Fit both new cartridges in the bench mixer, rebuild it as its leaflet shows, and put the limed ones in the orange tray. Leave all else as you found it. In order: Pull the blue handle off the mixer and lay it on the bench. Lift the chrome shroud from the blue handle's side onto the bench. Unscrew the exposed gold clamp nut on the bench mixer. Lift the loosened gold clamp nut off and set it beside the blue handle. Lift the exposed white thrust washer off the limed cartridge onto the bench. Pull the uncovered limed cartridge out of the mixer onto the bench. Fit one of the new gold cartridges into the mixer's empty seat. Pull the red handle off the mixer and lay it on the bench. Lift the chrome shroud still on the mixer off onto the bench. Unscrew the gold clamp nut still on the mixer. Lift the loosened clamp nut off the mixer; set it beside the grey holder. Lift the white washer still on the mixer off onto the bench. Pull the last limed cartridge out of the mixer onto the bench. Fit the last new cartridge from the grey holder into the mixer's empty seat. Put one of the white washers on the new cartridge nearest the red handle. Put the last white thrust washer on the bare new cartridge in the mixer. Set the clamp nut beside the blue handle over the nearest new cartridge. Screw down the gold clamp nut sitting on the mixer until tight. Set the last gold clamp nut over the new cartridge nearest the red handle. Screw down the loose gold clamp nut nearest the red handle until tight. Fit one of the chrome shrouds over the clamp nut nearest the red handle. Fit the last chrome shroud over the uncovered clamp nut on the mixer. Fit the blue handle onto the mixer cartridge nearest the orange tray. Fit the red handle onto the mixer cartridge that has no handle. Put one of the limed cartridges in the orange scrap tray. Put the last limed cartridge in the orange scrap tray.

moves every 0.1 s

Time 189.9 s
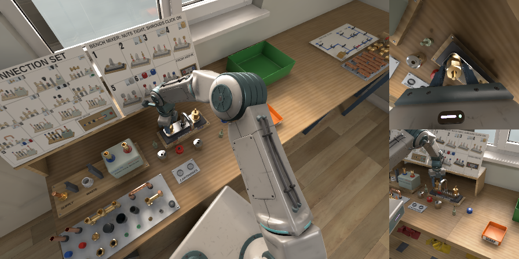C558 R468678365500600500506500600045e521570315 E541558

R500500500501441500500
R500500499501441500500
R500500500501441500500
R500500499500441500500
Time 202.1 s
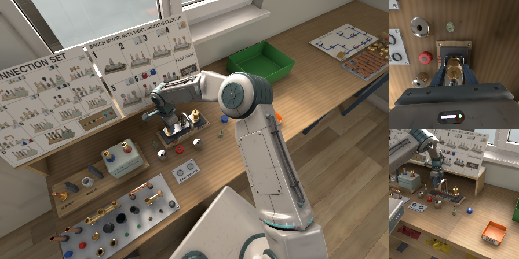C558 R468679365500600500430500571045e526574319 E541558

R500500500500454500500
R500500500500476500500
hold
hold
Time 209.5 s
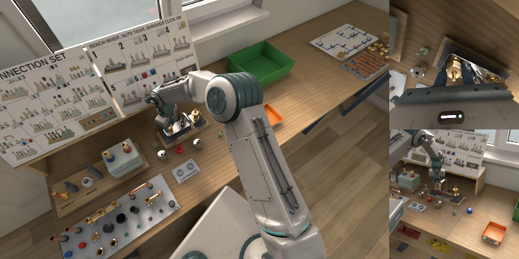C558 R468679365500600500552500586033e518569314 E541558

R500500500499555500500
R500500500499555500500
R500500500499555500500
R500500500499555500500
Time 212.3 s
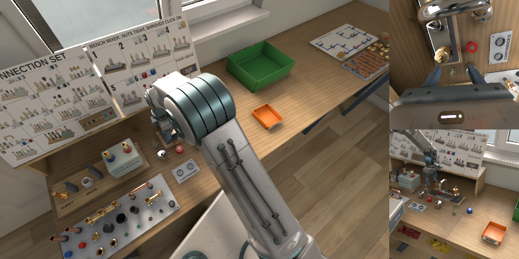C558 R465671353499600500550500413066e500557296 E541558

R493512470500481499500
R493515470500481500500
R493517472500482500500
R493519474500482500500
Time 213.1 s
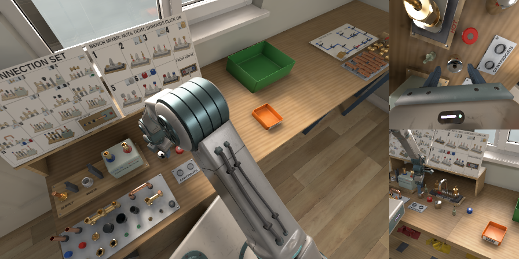C558 R460684335500600501587500450066e497557293 E541558

R499505498500482500500
R500504499500482500500
R500502499500486500500
R500501499
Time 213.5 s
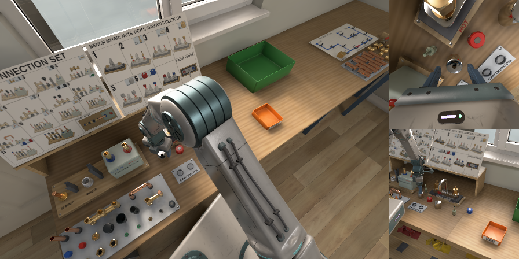C558 R460685335500600500596500471066e498558295 E541558

hold
hold
R500501500
R501510499
R501519499
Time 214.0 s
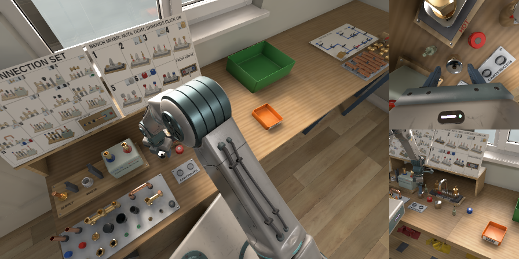C558 R460687334500600500596501471066e498559296 E541558

R501522499
R500517500
R500509500500500500500
hold
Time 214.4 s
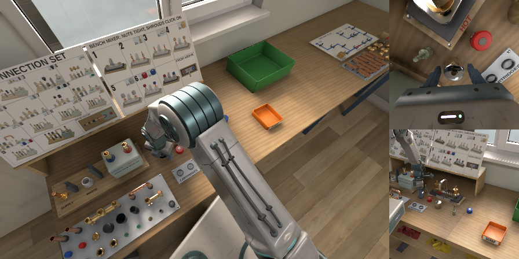C558 R460694334500600500596500470066e496564298 E541558

hold
hold
R500500500500500500460
R500500500500500500460
R500500500500500500460
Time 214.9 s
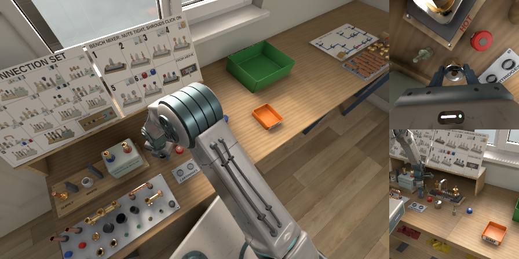C558 R460694334500600500596500471047e496564298 E541558

R501500500500500500490
R501493501500497500490
R501480502500491500490
R501465507500486500500
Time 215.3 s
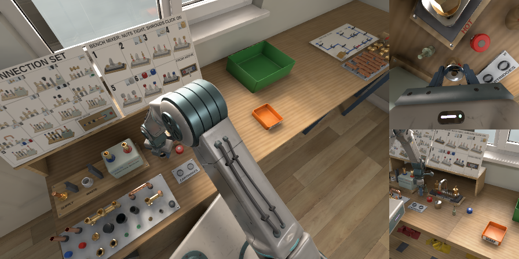C558 R461689335500600500598500478047e497562298 E541558

R503454513500485500500
R505449520500485500500
R506449525500485500500
R507451530499485499500
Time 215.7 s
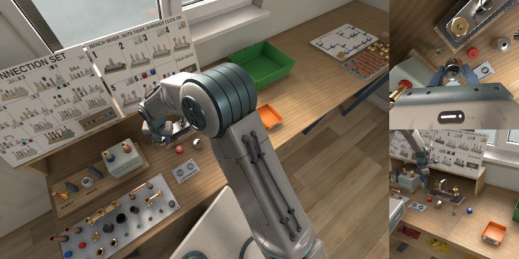C558 R463669344500600500600500500047e506552297 E541558

R508454534499485499500
R509461538500484500500
R511470540500484500500
R509488536500485500500
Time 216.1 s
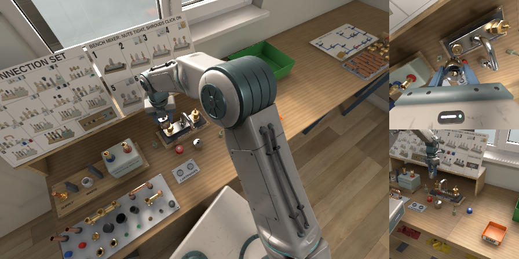C558 R466655357500600500598500519047e514551300 E541558

R507512527500485500500
R504529515501485500500
R502535506501485500500
R500529501501485500500
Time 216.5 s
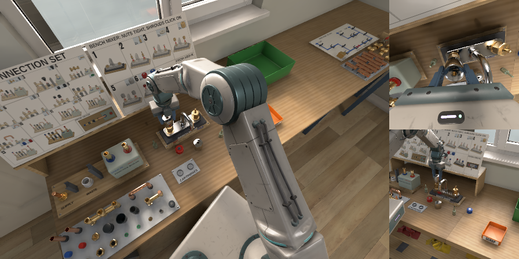C558 R468665365501600500591500542047e515559307 E541558

R500518500500485501500
R500508500500488501500
hold
hold
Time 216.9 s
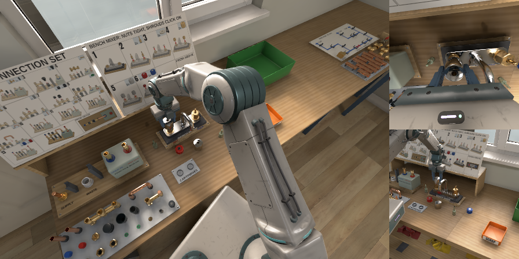C558 R468668365500600500584500554047e516562309 E541558

hold
hold
R500500499
R500502499
R500507499
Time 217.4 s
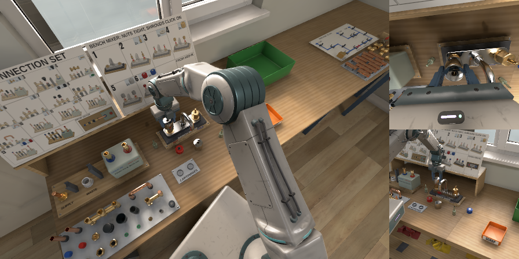C558 R468669365500600500584500554047e516562309 E541558

R501512500
R500515500
R500515500
R500515499
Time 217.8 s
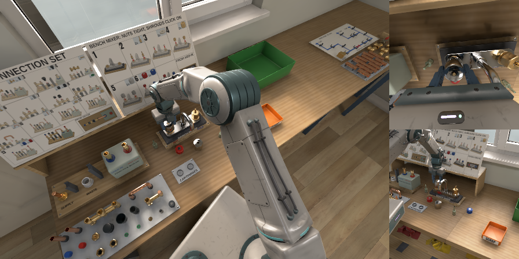C558 R468675365500600500584500554047e515565310 E541558

R501515499
R501514500
R500511500
R500510500
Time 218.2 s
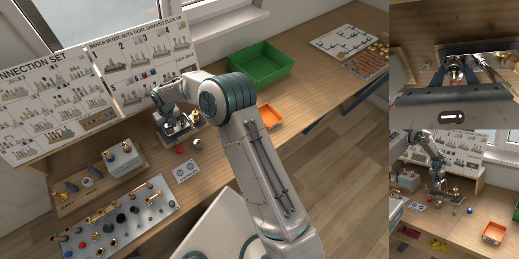C558 R468679365500600500584500554047e514568312 E541558

R500513499
hold
hold
R501507500
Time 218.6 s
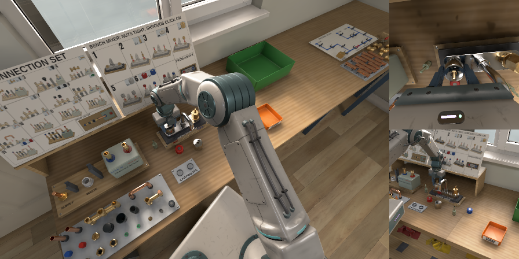C558 R467679365500600501584500554047e513568312 E541558

R501503500
R500500500
R500498500
hold
R500498500500500500500
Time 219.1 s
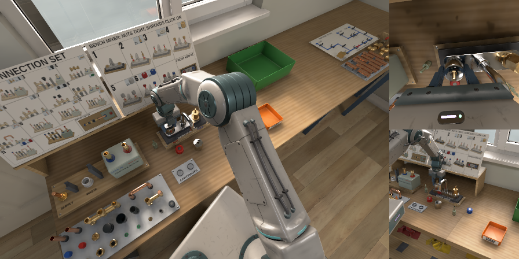C558 R468679365500600500584500554047e514568311 E541558

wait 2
R500499500500500500519
R500496500
R500482500
R501465500
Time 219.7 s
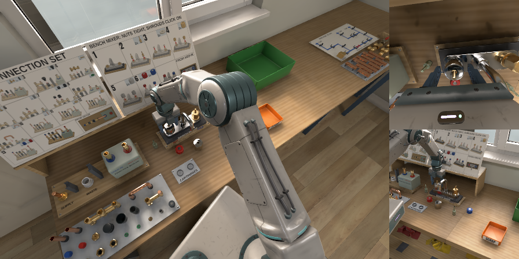C558 R468677365500600500584500554066e514566311 E541558

R503451500
R508446499
R518447499
R530453500
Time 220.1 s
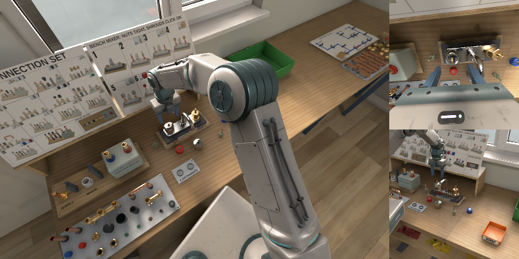C558 R471656365500600500584500554066e520554305 E541558

R542465500
R550477500
R556492500
R557504500
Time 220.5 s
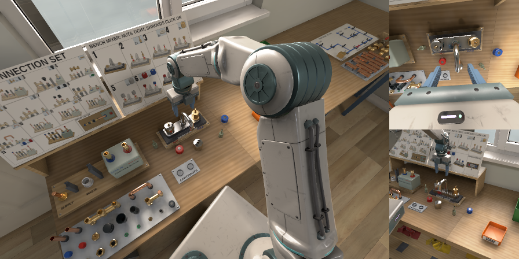C558 R490645365500600500584500554066e532544300 E541558

R554519500
R548530500
R538541500
R527548500
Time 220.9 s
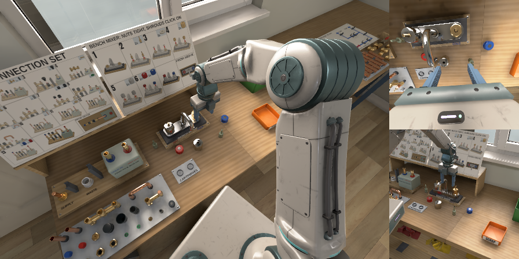C558 R510656364500600500584500554066e541544302 E541558

R515554500
R506556500
R501550499
R500540499
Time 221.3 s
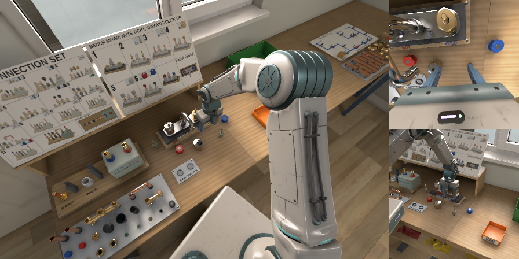C558 R514678364500600499584500554066e540555311 E541558

R500525500
R501513500
hold
R500501499
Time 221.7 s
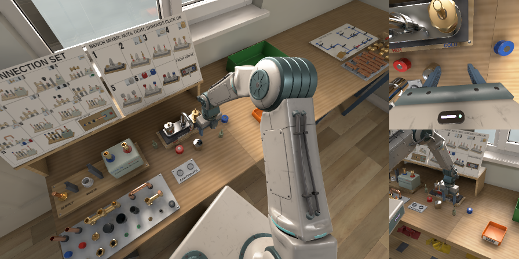C558 R514686364500600500584500554066e539560314 E541558

hold
hold
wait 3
R499487497
R498476494
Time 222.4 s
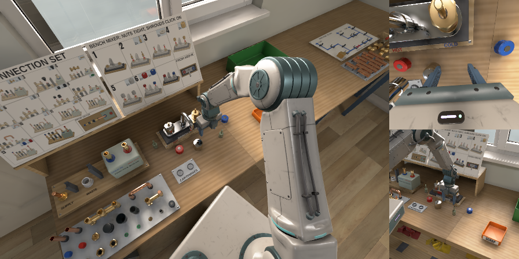C558 R514684364500600500584500554066e539559313 E541558

R498477492501497501500
R498487492502493503500
R497495493504489505500
R496496494505486507500
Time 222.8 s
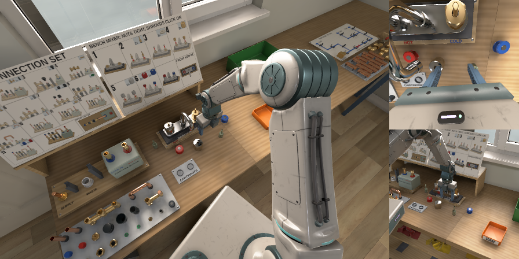C558 R513678361496600503579501561066e542552309 E541558

R496497494505485508500
R497497495505484508500
R496497493505484507500
R495497490505484507500
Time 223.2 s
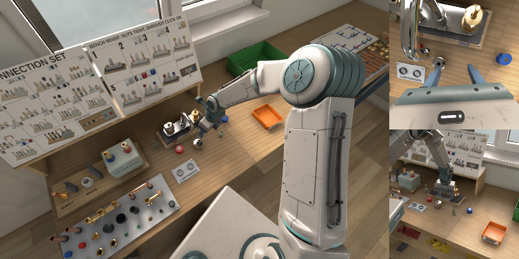C558 R511677358484598508563504578066e551551308 E541558

R495497489505485508500
R496498489505485508500
R496498491505485508500
R496498492505484507500
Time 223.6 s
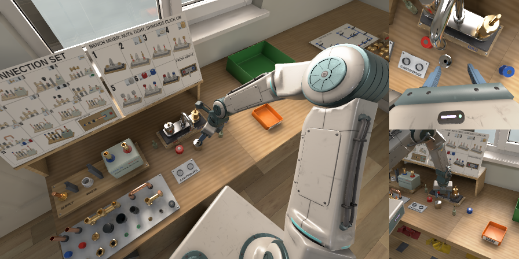C558 R509676354472595510544503590066e562552307 E541558

R497499493505484508500
R497500494505485508500
R497502492504489506500
R496506490503492504500
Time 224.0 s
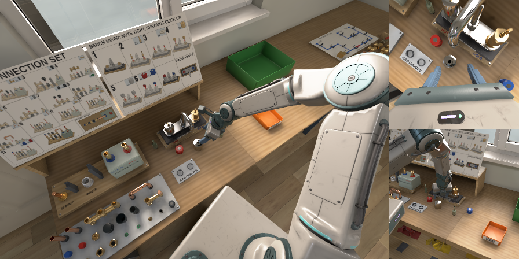C558 R508676351461591509524501597066e574556307 E541558

R496514491
R498519494
R499514497
R500506498
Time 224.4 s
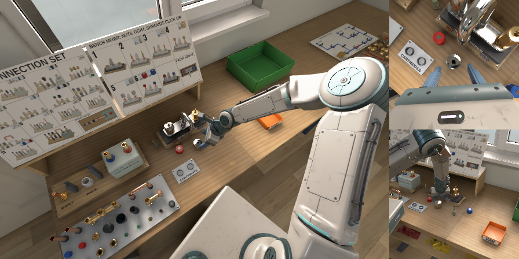C558 R507682348459591509521500598066e574560310 E541558

hold
hold
hold
R497506500
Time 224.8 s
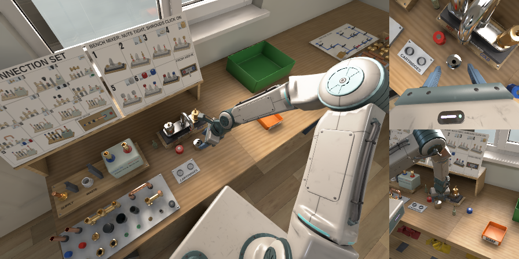C558 R507682348459591509521500598066e574560310 E541558

R494513500
R492518501
R491519502
R492519502
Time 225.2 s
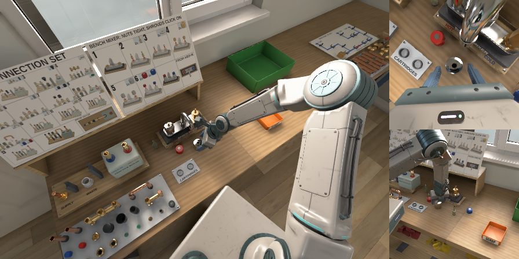C558 R503689349459591509521500598066e570564314 E541558

R492518501
R495511501
R498504500
hold
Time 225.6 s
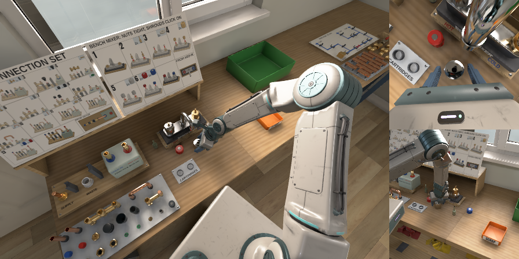C558 R502693349459591509521500598066e567568317 E541558

R500500500500500500460
R500500500500500500460
R500500500500500500460
R500500500500500500490
R500500500500500500490
R500500500500500500490
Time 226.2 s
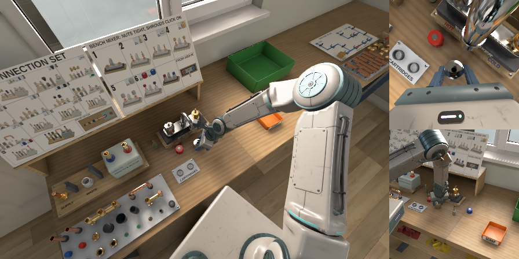C558 R502693349459591509521500598047e567568317 E541558

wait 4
R502496497
R505492493
R509493487
R512497482
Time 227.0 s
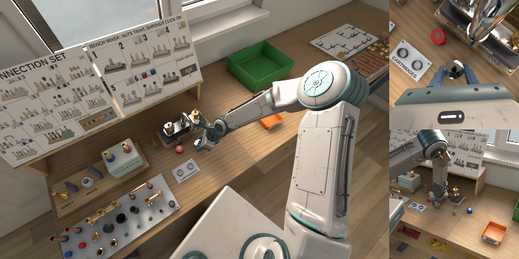C558 R503691347459591509521500598047e568565315 E541558

R511501484
R508502489
R504505495
R502506498
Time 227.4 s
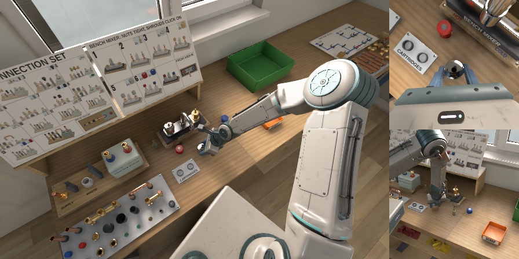C558 R507692342459591509521500598047e570564314 E541558

hold
hold
hold
R500500500500500500520
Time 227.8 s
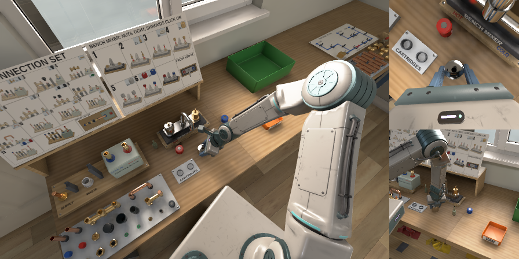C558 R507693342459591509521500598047e570564314 E541558

hold
hold
hold
R501494499
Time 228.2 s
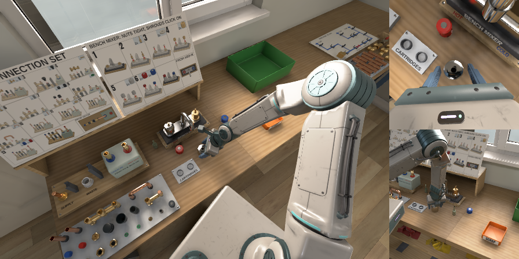C558 R507693342459591509521500598067e570565314 E541558

R502484499
R503477499500500499500
R503477500499501498500
R501484500498504495500
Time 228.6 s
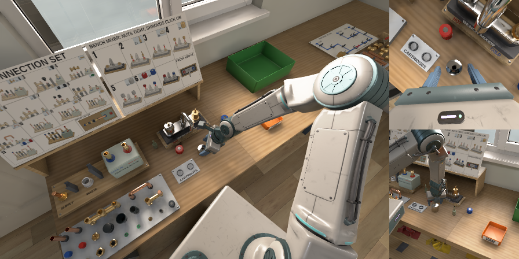C558 R508685342461591509522500597067e571558310 E541558

R501493500496508491500
R500499500495510488500
R500501500494511487500
R501502500494511486500
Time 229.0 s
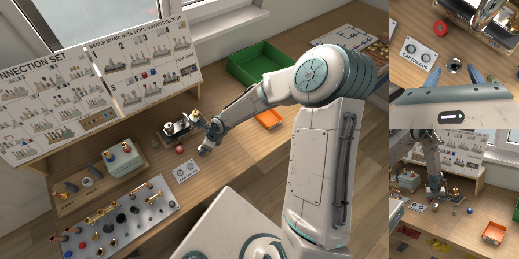C558 R508684341477597506536503593067e555551308 E541558

R500503500495511486500
R499503500495511486500
R499504500495512486500
R500503500496509489500
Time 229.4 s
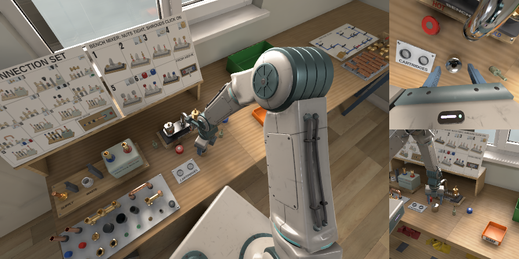C558 R508685342497600501551500586067e537550306 E541558

R500502499498505494500
R501500499499501498500
R501500500
hold
